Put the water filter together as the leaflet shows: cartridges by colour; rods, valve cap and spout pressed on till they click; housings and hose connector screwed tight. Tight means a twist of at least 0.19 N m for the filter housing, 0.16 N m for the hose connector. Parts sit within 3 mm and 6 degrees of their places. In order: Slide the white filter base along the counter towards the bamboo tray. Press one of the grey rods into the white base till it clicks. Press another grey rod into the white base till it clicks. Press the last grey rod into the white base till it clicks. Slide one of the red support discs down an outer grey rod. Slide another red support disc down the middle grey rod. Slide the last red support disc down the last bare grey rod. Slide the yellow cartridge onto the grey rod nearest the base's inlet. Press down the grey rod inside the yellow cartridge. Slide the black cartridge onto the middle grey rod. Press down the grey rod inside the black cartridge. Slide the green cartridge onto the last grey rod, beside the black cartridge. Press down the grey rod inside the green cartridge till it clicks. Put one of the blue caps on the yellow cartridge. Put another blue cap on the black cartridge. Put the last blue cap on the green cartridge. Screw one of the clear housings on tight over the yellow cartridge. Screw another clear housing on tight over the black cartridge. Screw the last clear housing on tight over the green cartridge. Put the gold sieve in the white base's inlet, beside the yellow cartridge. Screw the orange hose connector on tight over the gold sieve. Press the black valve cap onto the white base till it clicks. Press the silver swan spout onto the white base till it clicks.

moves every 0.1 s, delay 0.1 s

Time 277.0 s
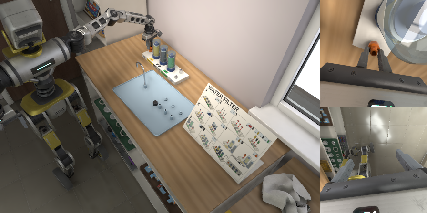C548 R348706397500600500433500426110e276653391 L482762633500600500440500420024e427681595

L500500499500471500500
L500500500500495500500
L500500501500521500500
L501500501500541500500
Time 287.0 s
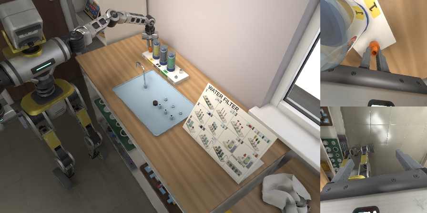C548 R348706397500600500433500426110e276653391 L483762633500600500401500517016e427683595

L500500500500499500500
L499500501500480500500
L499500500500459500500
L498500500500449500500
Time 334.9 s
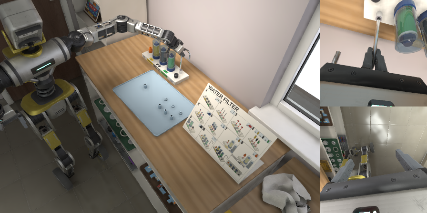C548 R348706397500600500433500426110e276653391 L537734573546582533442500581009e444684581

L501509501500501500500
L501511501
L500511501
L501511500
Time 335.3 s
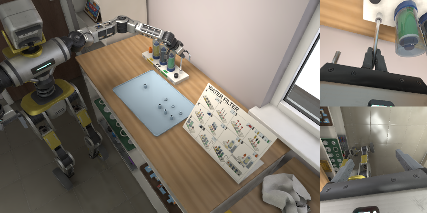C548 R348706397500600500433500426110e276653391 L538738574547582533442500582009e445685580

L501513500500500500500
L501513501
L501513501
L501512501
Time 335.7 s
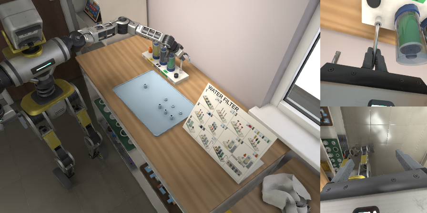C548 R348706397500600500433500426110e276653391 L538743574547582533442500582009e445686580

L501512501
L501509501
L499505500
L499502499
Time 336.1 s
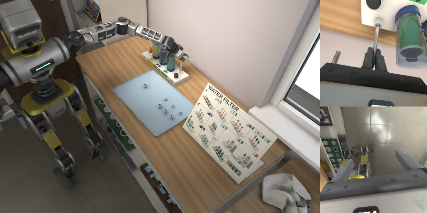C548 R348706397500600500433500426110e276653391 L538744574547582533442500582009e445686579

L498499499
hold
hold
hold
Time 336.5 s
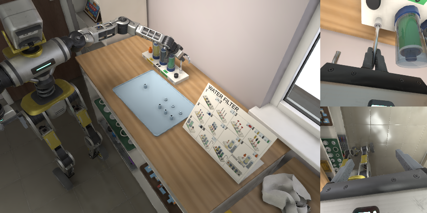C548 R348706397500600500433500426110e276653391 L538744574547582533442500582009e445686580

L499498499
L498496499
hold
hold
hold
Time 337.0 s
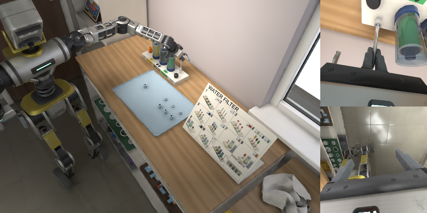C548 R348706397500600500433500426110e276653391 L538743574548581533442500582009e445685580

L500492500
L500485500
L500483500
L500487500
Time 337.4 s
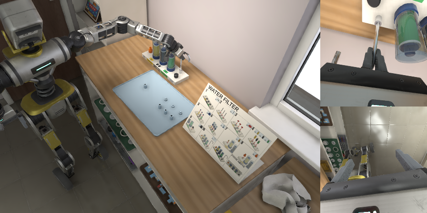C548 R348706397500600500433500426110e276653391 L538740574547582533442500582009e445685580

L501492500
L501497501
hold
hold
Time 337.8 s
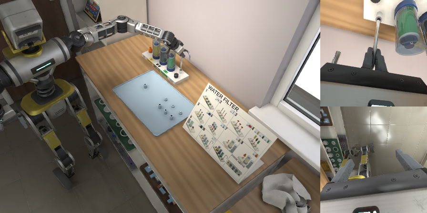C548 R348706397500600500433500426110e276653391 L538736574547582533442500582009e444684580

L500502500
L500504500500500501500
L500507500
L501509500
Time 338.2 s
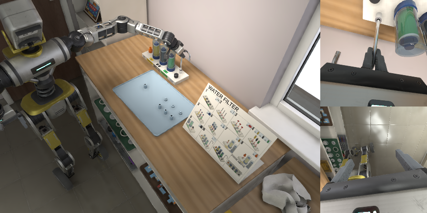C548 R348706397500600500433500426110e276653391 L538737574546582533442500582009e445685580

L501512500
L501514501
L501515502
L502515502
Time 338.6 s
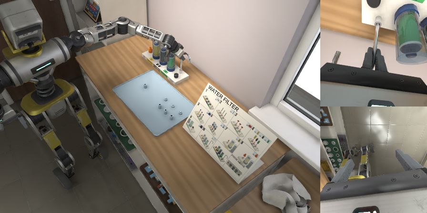C548 R348706397500600500433500426110e276653391 L538743574546583532442500582009e445686579

L502514502
L502517502
L501513502
L500507501
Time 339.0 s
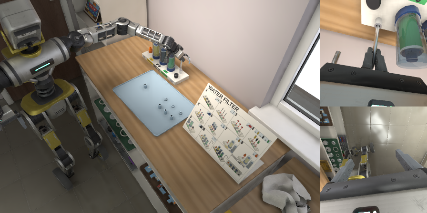C548 R347706397500600500433500426110e276653391 L538744574547582533442500582009e446687579

L499503500
L498499499
hold
L499498500
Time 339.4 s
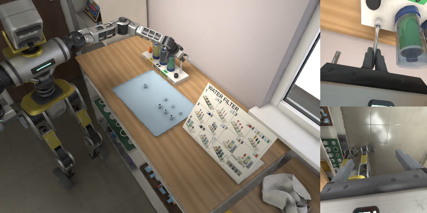C548 R348706397500600500433500426110e276653391 L538744574547582533443499582009e445686579

hold
L499498500499500500500
hold
hold
L499497500
L498496500
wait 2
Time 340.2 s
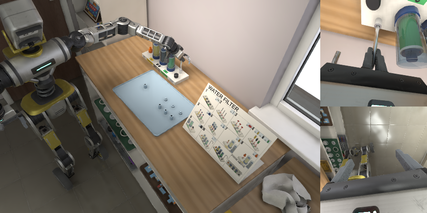C548 R348706397500600500433500426110e276653391 L538744574547582533443499582009e445686579

hold
L499498500
L500501500499500500515
hold
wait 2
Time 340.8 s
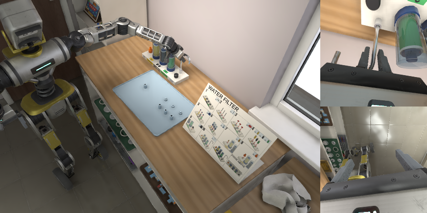C548 R348706397500600500433500426110e276653391 L538744574547582533443500582024e445687579

L499498499
L494488495
L489477492
L486470490
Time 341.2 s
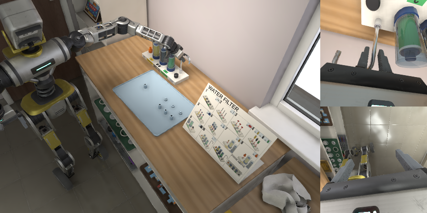C548 R348706397500600500433500426110e276653391 L537742573547582533443500582024e445685580

L485468489
L487474491
L489481494500500500506
L482485493
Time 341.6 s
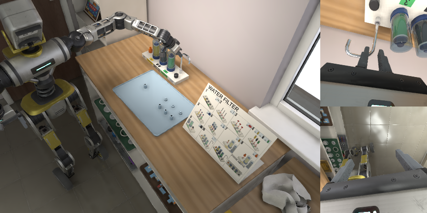C548 R348706397500600500433500426110e276653391 L531730569547582533443500582024e441680584

L471483492500500501510e484488514
L461480490
L455477488500500500508
L453477488
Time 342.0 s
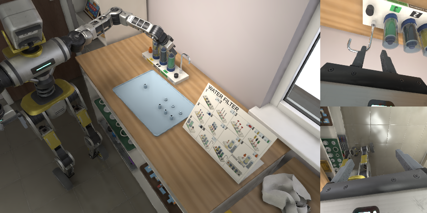C548 R348706397500600500433500426110e276653391 L519722565547582533443500582038e435674589

L457478489500500501504
L467484492
L478490495
L489494497
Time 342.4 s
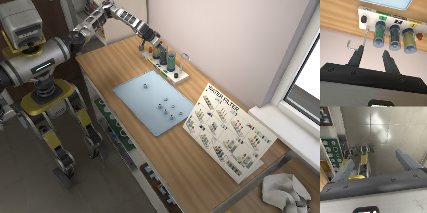C548 R348706397500600500433500426110e276653391 L501713561547582533443500582050e425668594

hold
hold
hold
hold
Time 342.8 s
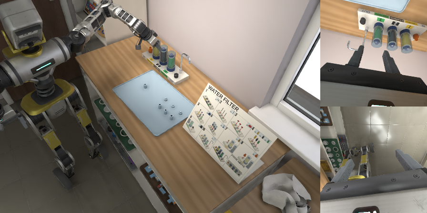C548 R348706397500600500433500426110e276653391 L498711560546582533443500582050e424667595

hold
hold
hold
hold
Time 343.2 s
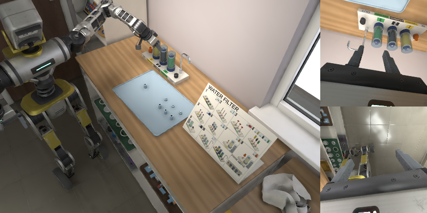C548 R348706397500600500433500426110e276653391 L498711560546582533443499582050e424667595

hold
hold
hold
hold
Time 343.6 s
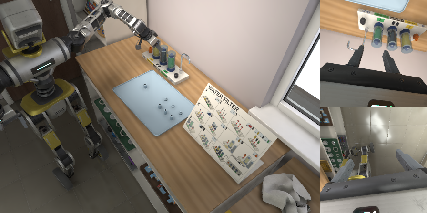C548 R348706397500600500433500426110e276653391 L498711560546582533443499582050e424667595

done
